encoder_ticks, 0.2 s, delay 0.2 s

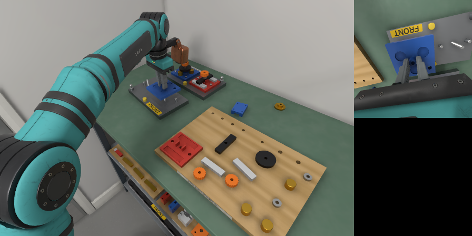R joints -38 20 72 0 88 34, 684 494 103, 0 0 -100, -8 100 0, 18. Camera 359 -127 560, 38 63 -68, 81 -58 -8
1611,2271,2872,2049,3048,2433,18

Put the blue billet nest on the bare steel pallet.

1611,2271,2879,2049,3041,2433,0
